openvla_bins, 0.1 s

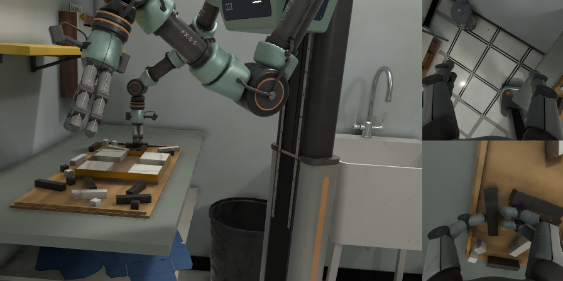R -307 15 1590, -6 97 22, 25 23 -94, 24, tips 0 -21 129, 12 20 130, -12 20 130. L -210 -27 602, -31 95 -9, -46 -7 89, 126, tips 0 75 145, 12 -74 147, -12 -74 147. Base. Camera 410, 6 -97 -22

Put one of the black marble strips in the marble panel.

128 128 128 128 128 128 45 128 130 128 128 126 128 128 126 128 128 128 128 128 128 128 255 128 128 128 128 128 128 128 128 128 128 128 128
